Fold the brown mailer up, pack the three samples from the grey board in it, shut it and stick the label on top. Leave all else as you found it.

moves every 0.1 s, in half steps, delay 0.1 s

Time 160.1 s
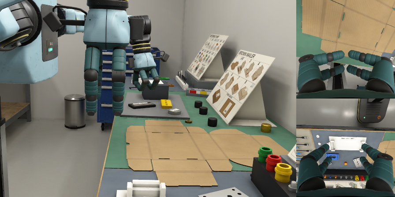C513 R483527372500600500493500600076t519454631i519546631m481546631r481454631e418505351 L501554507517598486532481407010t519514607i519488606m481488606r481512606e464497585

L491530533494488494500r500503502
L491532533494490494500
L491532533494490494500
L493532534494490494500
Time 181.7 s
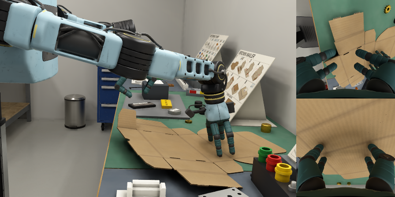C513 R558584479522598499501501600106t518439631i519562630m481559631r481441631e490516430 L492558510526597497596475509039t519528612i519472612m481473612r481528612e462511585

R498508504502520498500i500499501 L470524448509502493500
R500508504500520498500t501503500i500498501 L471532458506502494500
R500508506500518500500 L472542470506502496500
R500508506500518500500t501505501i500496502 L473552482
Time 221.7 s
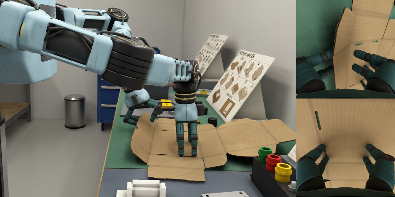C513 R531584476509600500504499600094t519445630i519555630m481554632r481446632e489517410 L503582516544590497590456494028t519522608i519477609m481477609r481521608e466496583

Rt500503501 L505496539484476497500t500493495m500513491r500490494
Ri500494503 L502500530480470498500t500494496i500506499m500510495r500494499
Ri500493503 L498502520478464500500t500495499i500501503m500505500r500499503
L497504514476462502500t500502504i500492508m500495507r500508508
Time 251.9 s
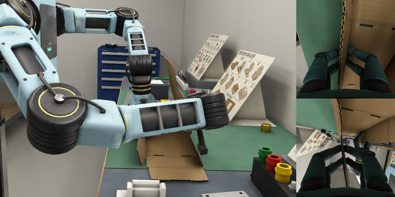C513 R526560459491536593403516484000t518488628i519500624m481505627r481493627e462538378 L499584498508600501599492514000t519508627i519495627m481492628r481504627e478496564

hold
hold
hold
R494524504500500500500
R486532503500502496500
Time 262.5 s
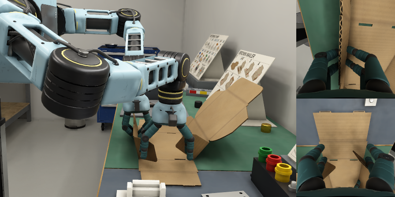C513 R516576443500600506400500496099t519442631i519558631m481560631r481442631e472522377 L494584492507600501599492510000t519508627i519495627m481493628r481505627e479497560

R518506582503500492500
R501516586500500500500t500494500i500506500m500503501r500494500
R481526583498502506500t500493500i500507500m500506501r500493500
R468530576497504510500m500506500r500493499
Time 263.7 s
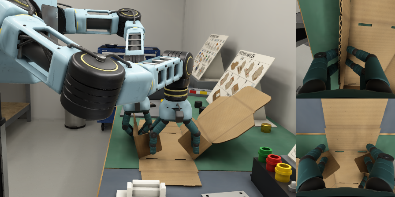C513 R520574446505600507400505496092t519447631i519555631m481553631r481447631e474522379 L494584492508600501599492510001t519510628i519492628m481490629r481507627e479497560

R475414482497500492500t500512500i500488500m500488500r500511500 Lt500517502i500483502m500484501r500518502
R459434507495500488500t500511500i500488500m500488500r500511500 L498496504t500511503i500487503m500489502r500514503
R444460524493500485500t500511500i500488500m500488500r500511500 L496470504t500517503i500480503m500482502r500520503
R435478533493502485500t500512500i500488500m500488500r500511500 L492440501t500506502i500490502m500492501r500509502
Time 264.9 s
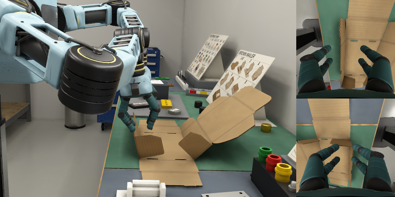C513 R496563457517599503402517496028t519478630i519522631m481522631r481478631e475521380 L494563510504600497600496507070t519543631i519457631m481457631r481543631e469487578

R464534545496500494500i500501501m500502501 L506496603
R481544535498500494500t500503500i500497500m500497500r500502500 L501500558
R500558520t500506498i500492498m500491498r500509497
R511566507500500498500t500505500i500495500m500495500r500505500
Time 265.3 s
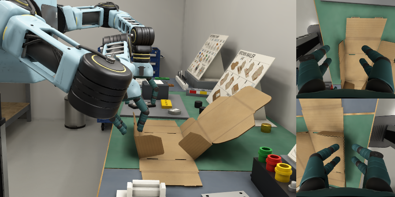C513 R491570464521598501402521496024t519480631i519520631m481520631r481480631e478526388 L495563526500600496600500504075t519546632i519455631m481455631r481545631e456489591

R518566501t500504499i500494498m500494498r500506498
R518562499t500511496i500484494m500484494r500516494 L498500500500500500500
R516552499t500504501i500497501m500497501r500503501
R514544499500500502500i500500502m500500502r500497502
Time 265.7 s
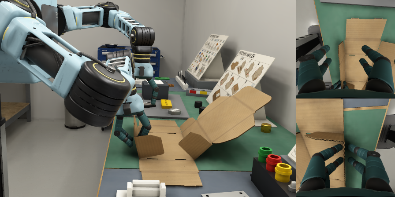C513 R494580465521598501402521496004t519489629i519509628m481509628r481491628e477529388 L495563526500600496600500504075t519546632i519455631m481455631r481545631e456489591

R510530499500500506500t500500502i500502503m500502503r500492503
R508518499501500510500t500504500i500498501m500498501
R504510500501500512500t500505500i500497501m500496501
R504506500501500514500t500505500i500496500m500496500
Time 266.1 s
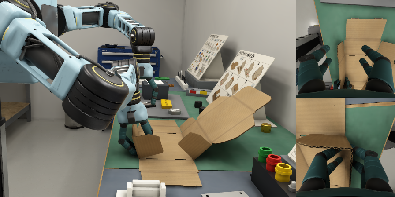C513 R495584465516599501401516496004t519491631i519510631m481510631r481484631e476530388 L495563526500600496600500504075t519546632i519455631m481455631r481545631e456489591

R502502500499500514500t500505500i500496500m500495500
R502502500499500516500t500499500i500498500m500499500
Rt500511494i500482491m500482490r500517493
Rt500522486i500468478m500467477r500533481
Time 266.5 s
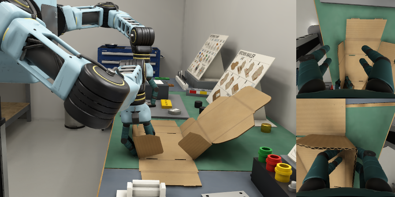C513 R496584465508600500400508496000t519492631i519508631m481507631r481487630e477530389 L495563526500600496600500504075t519546632i519455631m481455631r481545631e456489591

Rt500528481i500461467m500460467r500539472
R498502498i500462468m500463469r500532476
Rr500531477
Rt500526483
hold
L498498498
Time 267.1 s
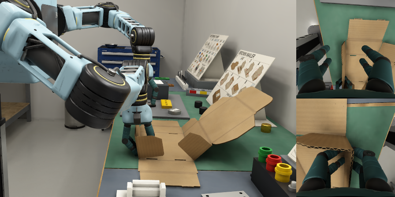C513 R496585465507600500400507496000t519494629i519506630m481505630r481493628e477530390 L495563526500600496600500504075t519546632i519455631m481455631r481545631e456489591

L498496496
hold
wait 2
L502518498500502500500
L506538498e513508491
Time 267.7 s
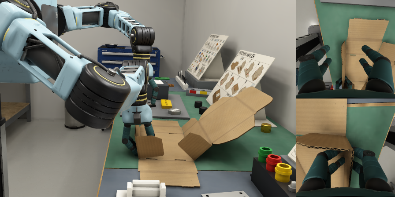C513 R496585465507600500400507496000t519494629i519506630m481505630r481493628e477530390 L495563526500600496600500504075t519546632i519455631m481455631r481545631e456489591

L510554499500504500500
L514560499
L514560499
L516558499500504498500
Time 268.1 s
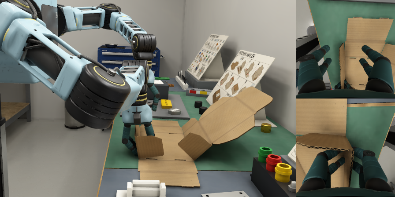C513 R496585465507600500400507496000t519494629i519506630m481505630r481493628e477530390 L497571526500600496600500502075t519546632i519455631m481455631r481545631e459492589

L534536501
L554512500498502498500
L571494495496500500500
L577490488
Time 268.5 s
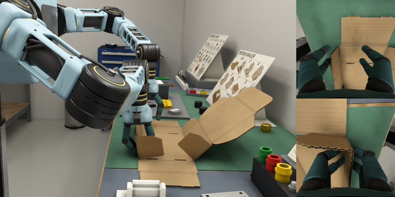C513 R496585465508600500400507496000t519494629i519506630m481505630r481493628e477530390 L503577526500600496600500501075t519546632i519455631m481454631r481545631e462494586

L570496473496500500500
L560502457496500498500
L543506439496500498500e544508445
L526510426e545504439
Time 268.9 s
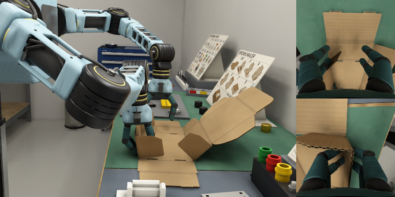C513 R496585465507600500400507496000t519494629i519506630m481505630r481493628e477530390 L514576522499600494600501500075t519546632i519455631m481453631r481545631e469496580

L506512420
L488514421m500502500
L470516427502500498500
L457516434
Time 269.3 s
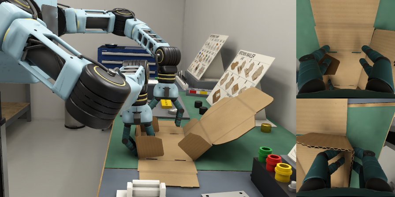C513 R496585465507600500400507496000t519494629i519506630m481505630r481493628e477530390 L516578510500600493600500501075t519546632i519455631m481455631r481545631e474496571

Rt500525484i500462467m500464470 L461512455504500500500
L479504480
L514492525500500500500
L541480565496500500500m500498499
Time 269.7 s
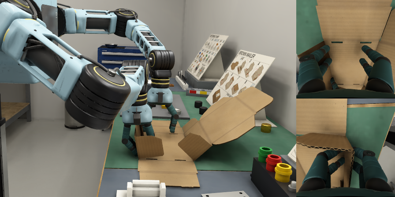C513 R496585465507600500400507496000t519494629i519506630m481505630r481493628e477530389 L511580503500600495600500500075t519546632i519455631m481456631r481545631e476497568

L548472600
L541468618t500506500i500493500m500491500r500507500
L549464616502500500500t500507500i500492500r500508500
L562462607504500500500i500494500r500506500
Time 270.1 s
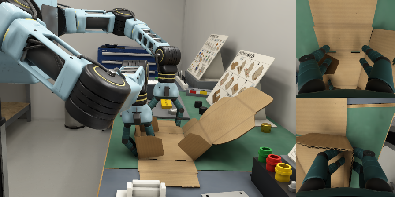C513 R496585465507600500400507496000t519494629i519506630m481505630r481493628e477530389 L518576518500600493600500500081t519549632i519452632m481451631r481548631e470495578

L578468586506498500500t500508500i500492500m500492500r500508500
L579484564506498500500m500494500
L568514529
L550542498504500498500
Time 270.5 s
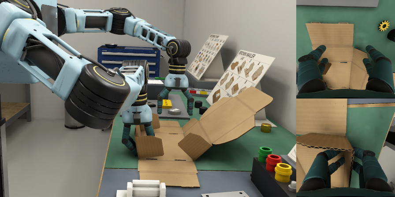C513 R496585465507600500400507496000t519494629i519506630m481505630r481493628e477530389 L530572532499600495600501501098t519558632i519443632m481443631r481556631e471496577

L516550473
L485544461
L455516464498500498500e495496510
L434490473e480480529
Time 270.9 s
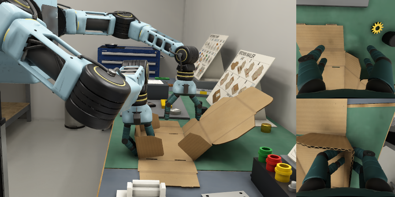C513 R496585465507600500400507496000t519494629i519506630m481505630r481493628e477530389 L533579529500600497600500501100t519559632i519442632m481442631r481557631e473499573

L424472476494500498500
L420470468i500499500
L430478446494502494500t500496500i500507501m500508501r500488503
L444492427497502488500t500488502i500519502m500519502r500477504
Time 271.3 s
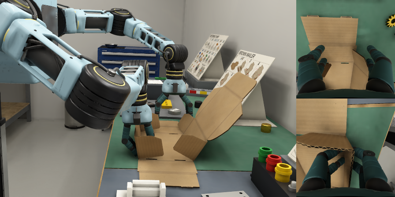C513 R496585465507600500400507496000t519494629i519506630m481505630r481493628e477530389 L521575525502600494600498502100t519558632i519442632m481442631r481562630e469495579

L460506417499502490500t500482502i500530501m500530501r500468502
Ri500462466 L473520414500502500500i500524501m500524501r500474501
L489534413501504512500t500498501i500506501m500506501r500491501
L502540420503504518500t500514499i500481500m500481500r500517500
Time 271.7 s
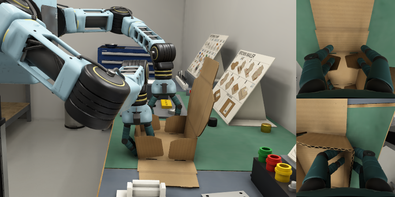C513 R496585465507600500400507496000t519494629i519506630m481505630r481493628e477530389 L516576514507600493600494501059t519542634i519467634m481467633r481536633e471495576

L507532442503504516500t500522498i500468498m500468498r500531498
L504516472501502508500t500508498i500487497m500486497r500513497
L494488520498500494500t500502498i500491497m500487496r500512496
L485464563495498482500m500493496r500507496
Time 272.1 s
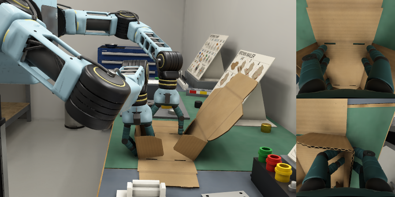C513 R496585465507600500400507496000t519494629i519506630m481505630r481493628e477530389 L516581503498600495600502499097t519559633i519446633m481447633r481553633e477499566

L493454596496496480500m500492497r500508497e442462594
L506452607497498484500t500496499i500504499m500503499r500497499
L511436587501496492500t500489500i500510500m500514501r500486501
L512418557502492498500t500488500i500511500m500515501r500485501
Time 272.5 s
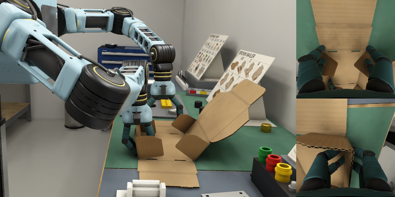C513 R496585465507600500400507496000t519494629i519506630m481505630r481493628e477530389 L516575515507599493600493501095t519556631i519445632m481442630r481558630e470494578

L512424525504480502500t500488500i500511500m500514501r500486501
L514446505504468506500t500489499i500511499m500513500r500487500
L519470493505456510500t500490500i500511500m500511500r500489500
L519484487505452510500t500495500i500504500m500505500r500495500
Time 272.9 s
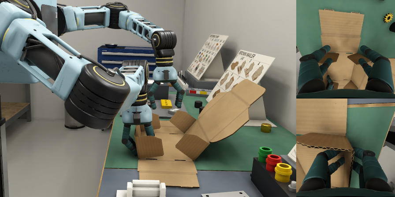C513 R496585465507600500400507496000t519494629i519506630m481505630r481493628e477530389 L518564522507600495599493512063t519539631i519460631m481461631r481539631e467489581

L521488486505450510500t500496500i500505500m500504500r500496500
Rt499524485i500461465 L519490485505450508500t500497500i500505500m500505500r500495500
L521490486505450508500t500492499i500513498m500513498r500487498
L521490486505448510500t500497500i500504500m500504500r500496500
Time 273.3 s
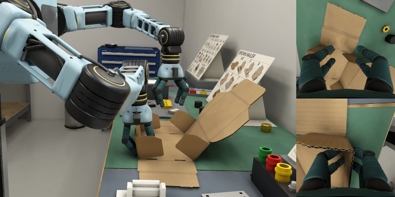C513 R496585465507600500400507496000t519494629i519506630m481505630r481493628e477530389 L521562521503600498594498535053t519534631i519465631m481466631r481534631e470488577

L521490486505448510500t500502500i500498500m500497500r500503500
L521490486505448510500m500494501r500506501e523494458
L521490488505450508500
L521490488505450508500
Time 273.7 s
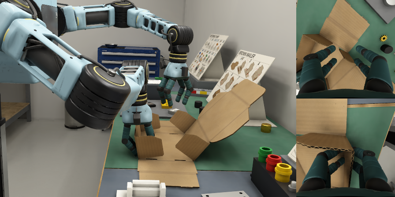C513 R496585465507600500400507496000t519494629i519506630m481505630r481493628e477530389 L525561519497600501580502560048t519533631i519468631m481468631r481532631e474488571

L521490488505450508500
L519490487505450508500
L521490488505450508500
L519492487505450510500
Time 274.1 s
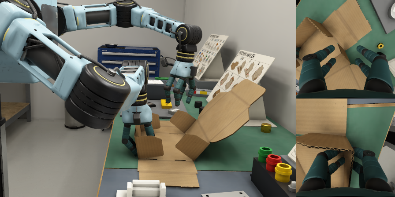C513 R496585465507600500400507496000t519494629i519506630m481505630r481493628e477530390 L528559517491600503560503580051t519533631i519467631m481467631r481533631e477488565

L521492486505450510500
L521492488505450510500
L521490488505448508500
L521490488505448508500
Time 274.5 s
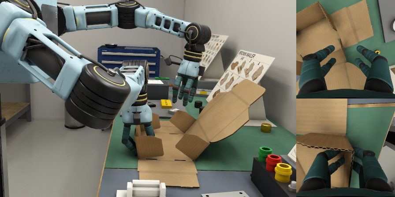C513 R496585465507600500400507496000t519494629i519506630m481505630r481493628e477530390 L532558514484599502532503595051t519533631i519466631m481467631r481533631e480489556

L519490487505448508500
L519492487505452508500
L513494491504466506500
hold
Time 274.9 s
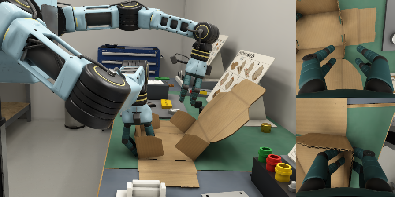C513 R496585465507600500400507496000t519494629i519506630m481505630r481493628e477530390 L536556512478598500504501600051t519533631i519466631m481467631r481533631e482491550

hold
hold
hold
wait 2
L496498502
